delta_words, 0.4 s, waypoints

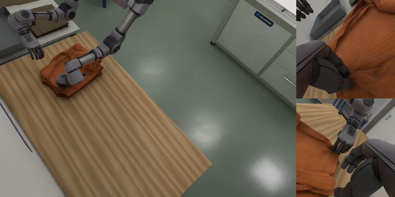R -498 1160 995, 10 99 -14, 69 -17 -70, 40, tips 15 19 124, 23 74 125, 5 74 126, -13 75 122, -34 75 109. L -326 1278 863, -8 100 -3, 79 5 -61, 0, tips 14 -38 126, 21 -51 126, 5 -51 126, -11 -47 121, -28 -49 109. Base. Camera 1362, 14 84 53, 99 -16 0

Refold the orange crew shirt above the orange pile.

R open 1t500500500i500500500m500500500r500500500l500500500 L left 2 up 6t505465484i499518492m500510495r499500500l500501500 B500500500
